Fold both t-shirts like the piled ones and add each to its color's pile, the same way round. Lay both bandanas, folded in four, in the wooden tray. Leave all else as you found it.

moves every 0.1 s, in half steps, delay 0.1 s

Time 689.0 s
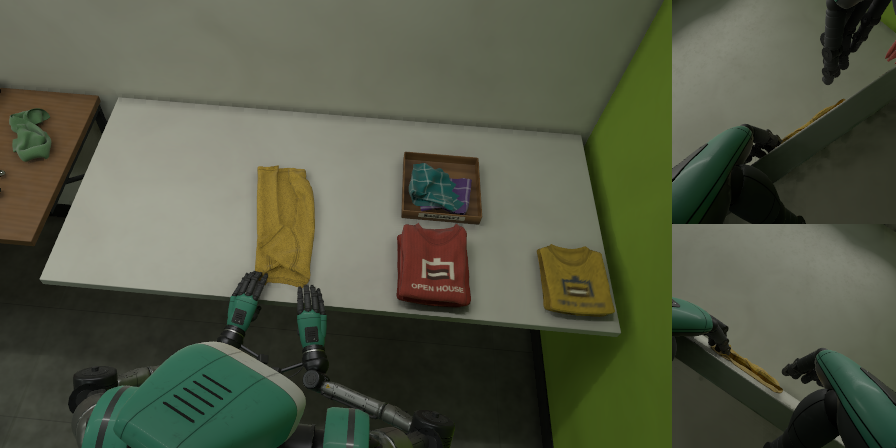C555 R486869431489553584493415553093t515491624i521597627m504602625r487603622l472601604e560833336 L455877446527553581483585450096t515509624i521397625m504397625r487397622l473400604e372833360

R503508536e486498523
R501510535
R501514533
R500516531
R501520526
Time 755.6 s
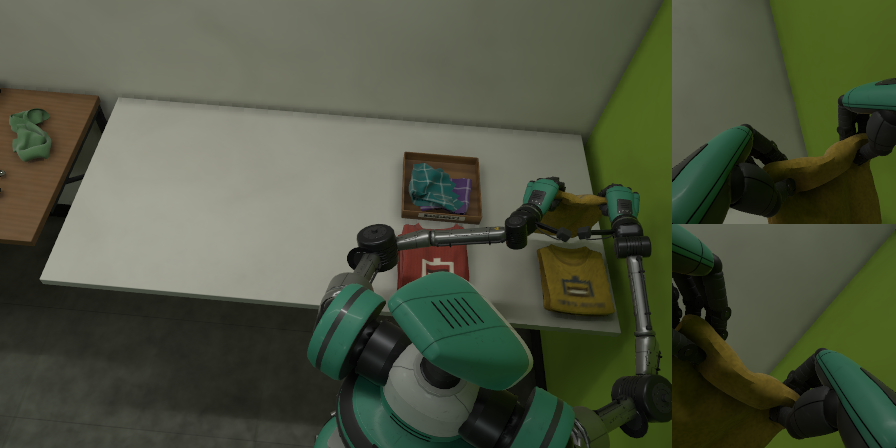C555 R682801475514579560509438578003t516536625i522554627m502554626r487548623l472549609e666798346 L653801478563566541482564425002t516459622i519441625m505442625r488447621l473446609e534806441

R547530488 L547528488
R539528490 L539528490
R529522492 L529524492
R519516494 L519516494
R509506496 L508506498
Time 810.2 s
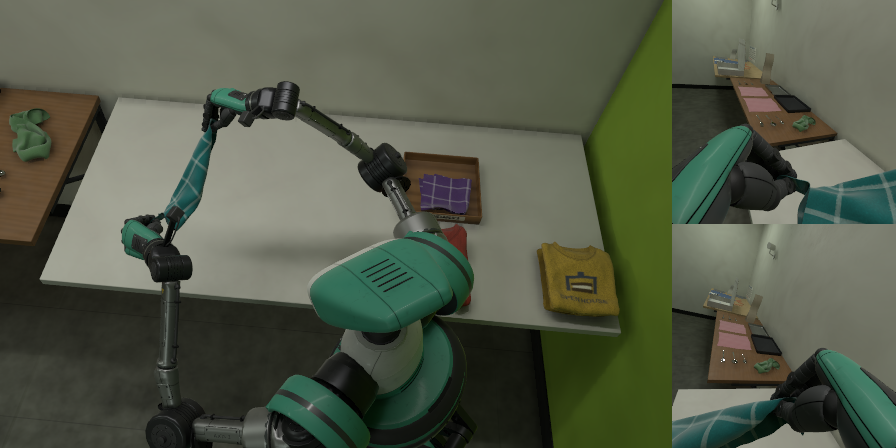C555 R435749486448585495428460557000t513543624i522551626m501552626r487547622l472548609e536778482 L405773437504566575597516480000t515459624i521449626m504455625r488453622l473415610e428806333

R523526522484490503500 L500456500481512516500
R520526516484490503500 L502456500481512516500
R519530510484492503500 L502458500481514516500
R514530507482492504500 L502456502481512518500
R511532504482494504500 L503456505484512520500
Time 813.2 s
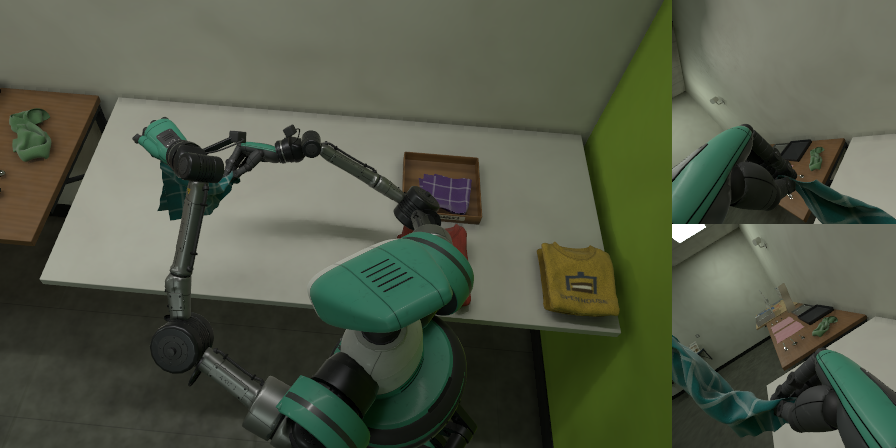C555 R441790482436537432425491565000t513543624i522550626m501552626r487547622l472548609e562815478 L417733455467587538558550435000t515458624i521448626m504454625r488453622l473415610e435761359

hold
hold
hold
hold
hold
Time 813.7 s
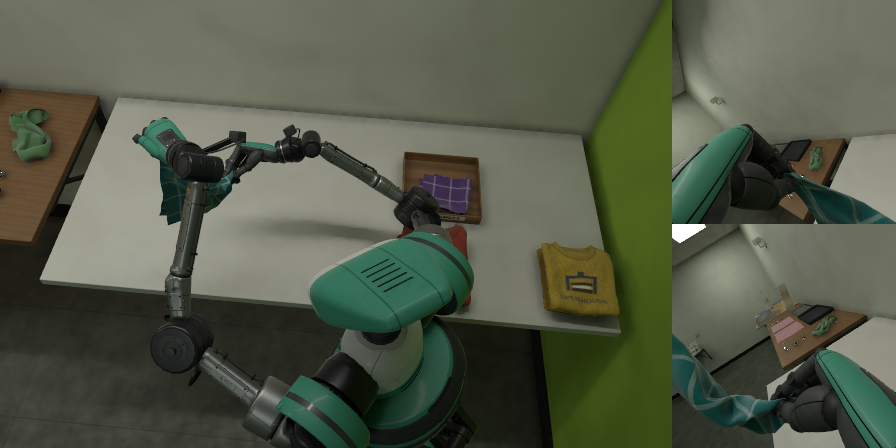C555 R441790482437537432425491565000t513543624i522550626m501552626r487547622l472548609e562815478 L417733455467587538558550435000t515458624i521448626m504454625r488453622l473415610e435761359

hold
hold
Rt508539477i496476488m504487493l500501500
Rt506526486i498487494m503495496r499508501l498507502
Rt503495499i499513502m501514500r498521502l498520503
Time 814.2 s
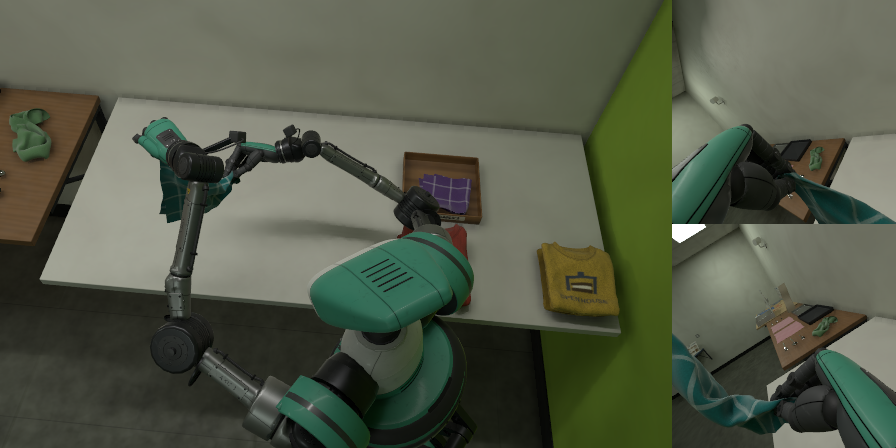C555 R441790482437537432425491565000t513543624i522550626m501552626r487547622l472549609e562815478 L417733455467587538558550435000t515458624i521448626m504454625r488453622l473415610e435761359

Rt502469501i500532501m500530500r499533501l500529501
Rt502463501i498532499m501525500r501528499l502528498
Ri498521498m502515499r502515498l502517498
Rt500489499i498508498m502507499r502507498l501509498
Rt500498500
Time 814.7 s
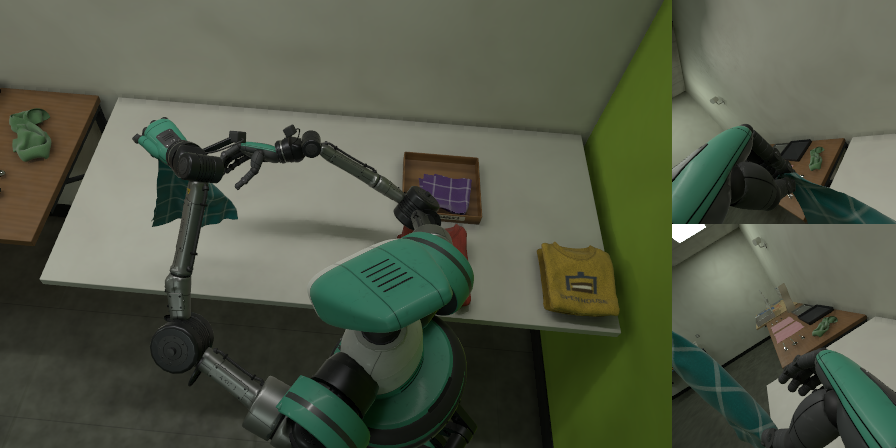C555 R441790482436537432425491565058t515509624i521583626m504581626r487582622l472584610e562815478 L417733455467587538558550435000t515458624i521448626m504454625r488453622l473415610e435761359

Rr500502500
hold
hold
hold
hold
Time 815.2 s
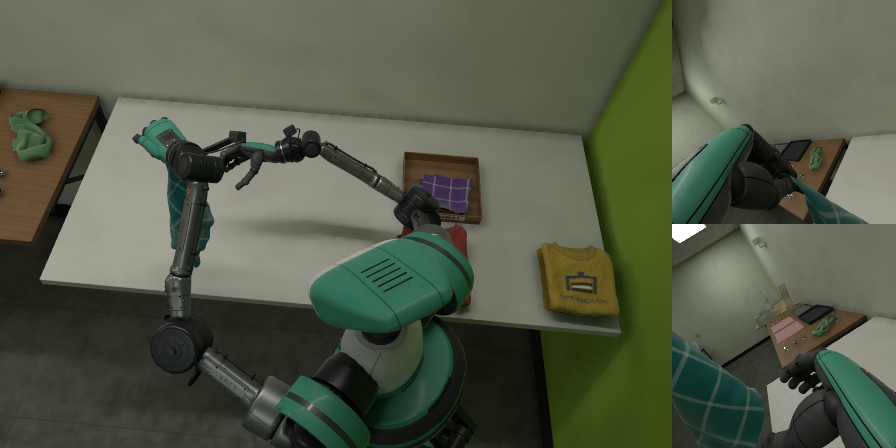C555 R441790482436537432425491565061t515509625i521585625m504584626r487585622l472587609e562815478 L417733455467587538558550435000t515458624i521448626m504454625r488453622l473415610e435761359

hold
hold
hold
hold
hold
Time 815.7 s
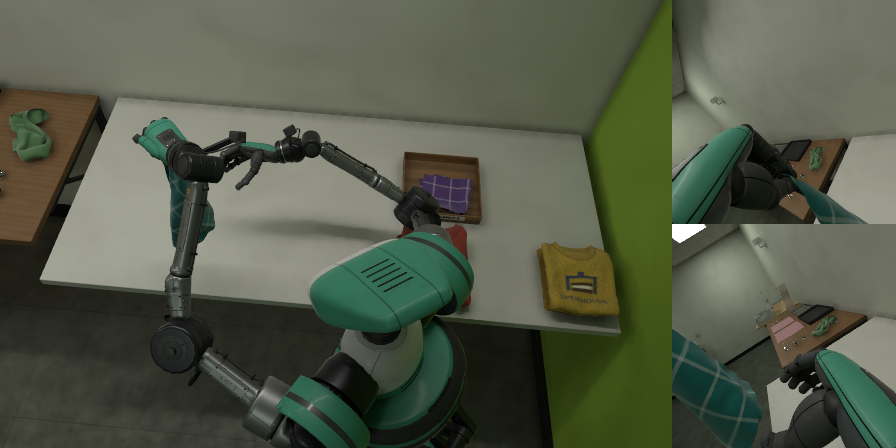C555 R441790482436537432425491565061t515509625i521585625m504584626r487585622l472587609e562815478 L417733455467587538558550435000t515458624i521448626m504454625r488453622l473415610e435761359

hold
hold
hold
hold
hold
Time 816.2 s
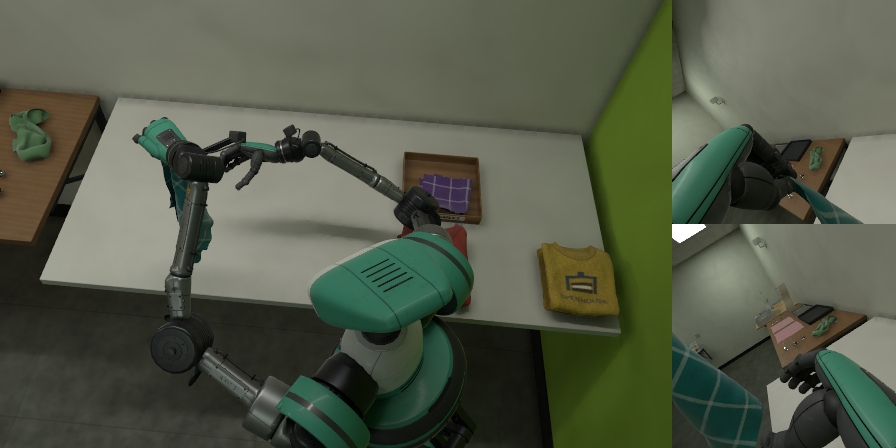C555 R441790482436537432425491565061t515509625i521585625m504584626r487585622l472587609e562815478 L417733455467587538558550435000t515458624i521448626m504454625r488453622l473415610e435761359

hold
hold
R505504503498500500500
R510508508495500503500
R515514515491500506500
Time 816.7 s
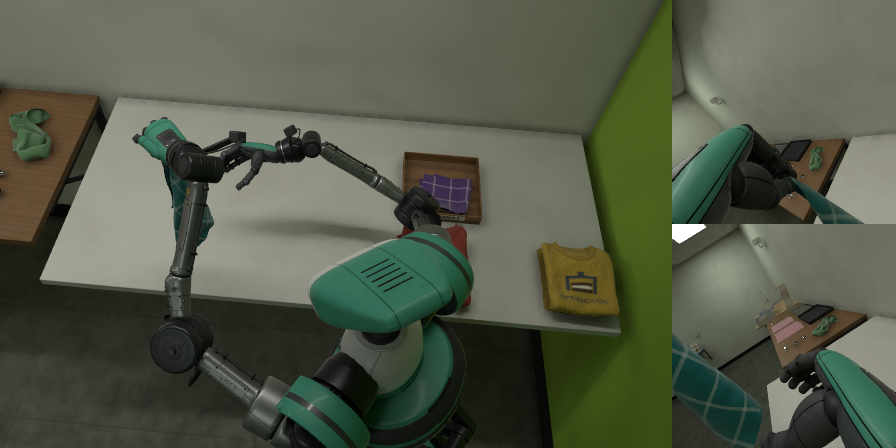C555 R441790483436536432425492566061t515509625i521585625m504584626r487585622l472587609e562815478 L417733455467587538558550435000t515458624i521448626m504454625r488453622l473415610e435761359

R518516519489500506500
R521518520489498506500
R520518518489498506500
R518518517489498506500
R515516515489500506500
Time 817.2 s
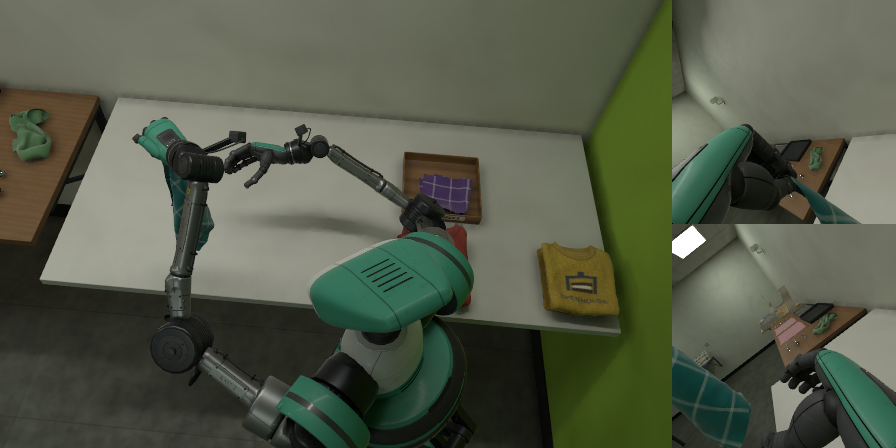C555 R446794487435526428425494566061t515509625i521585625m504584626r487585622l472587609e566819476 L417733455467587538558550435000t515458624i521448626m504454625r488453622l473415610e435761359

R513510512493500506500
R510506508495500503500
hold
hold
hold
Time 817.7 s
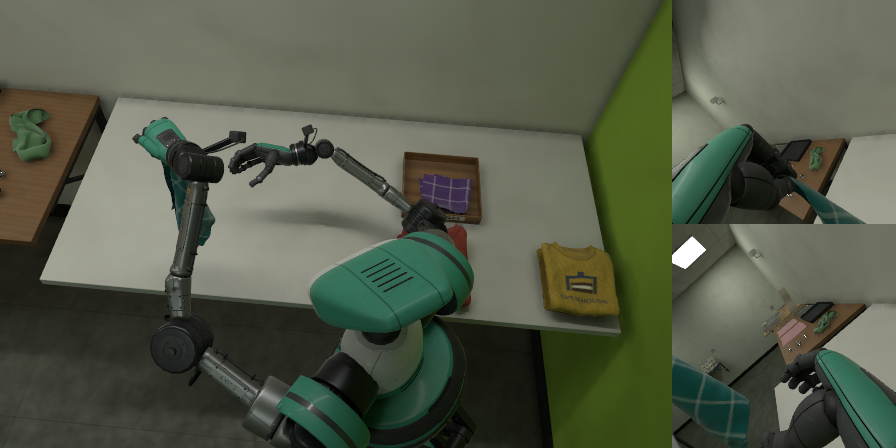C555 R448796489435521427425495566061t515509625i521585625m504584626r487585622l472587609e568822473 L417733455467587538558550435000t515458624i521448626m504454625r488453622l473415610e435761359

hold
hold
R500500498
hold
hold
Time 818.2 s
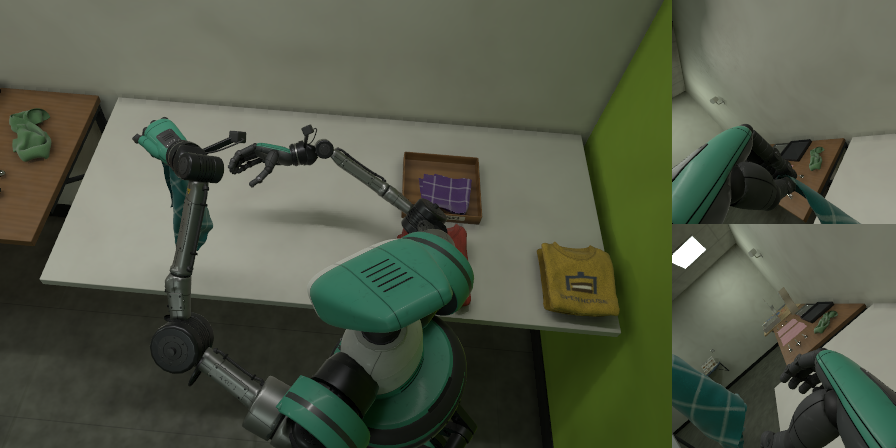C555 R448796489435521427425495566061t515509625i521585625m504584626r487585622l472587609e567822473 L417733455467587538558550435000t515458624i521448626m504454625r488453622l473415610e435761359

hold
hold
hold
hold
hold
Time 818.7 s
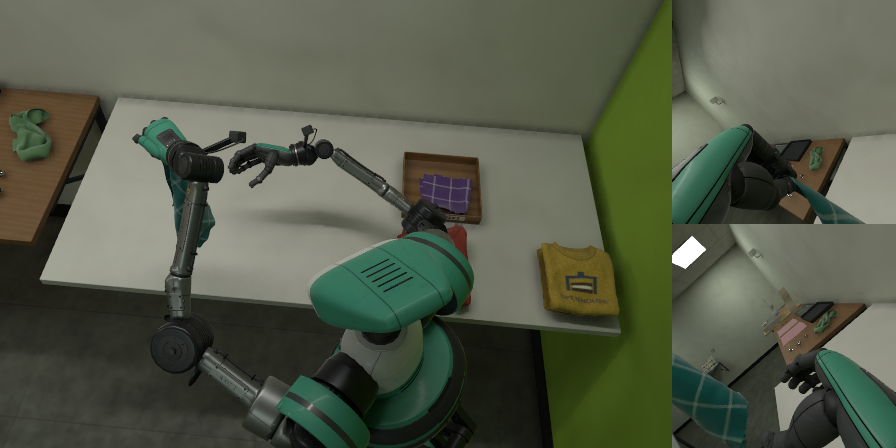C555 R448796489435521427425495566061t515509625i521585625m504584626r487585622l472587609e567822473 L417733455467587538558550435000t515458624i521448626m504454625r488453622l473415610e435761359

hold
hold
hold
hold
hold
